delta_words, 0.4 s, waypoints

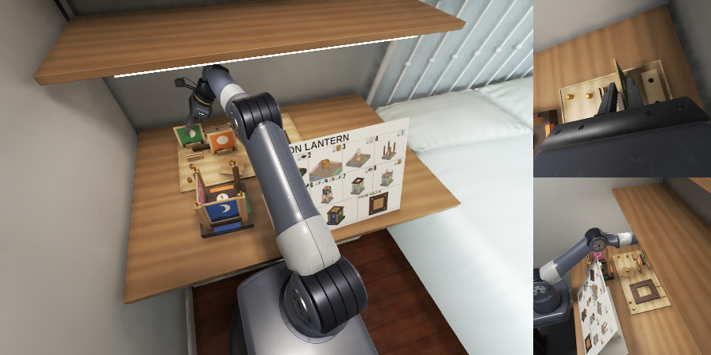R -293 543 645, -59 79 -17, -27 0 96, 20. Base. Camera 655, 0 80 60, 100 0 0

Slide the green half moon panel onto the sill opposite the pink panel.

R right 0 close 18 B500500500
